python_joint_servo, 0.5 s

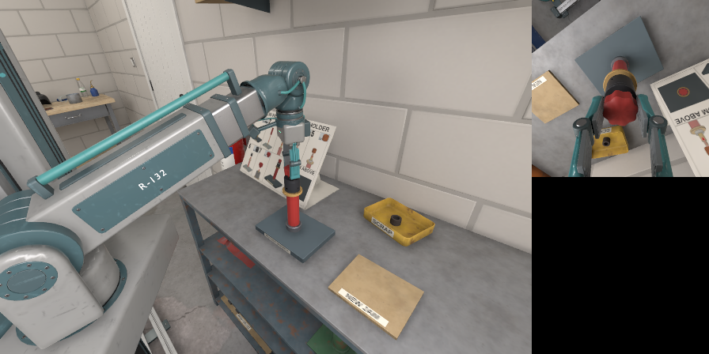R joints -35 106 35 35 0 -106 -157, 468 290 1027, 0 0 -100, -20 98 0, 39. Torso joints 617. Base. Camera 404 -276 1336, -1 87 -50, 100 -4 -9
arm.servo_j([-0.604, 1.854, 0.035, 0.035, 0.006, -1.855, -2.735])
arm.gripper.move(0.039)
torso.move(0.617)
base.move(0.000, 0.000, 0.000)

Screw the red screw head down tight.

arm.servo_j([-0.607, 1.852, 0.034, 0.034, 0.000, -1.850, -1.541])
arm.gripper.move(0.030)
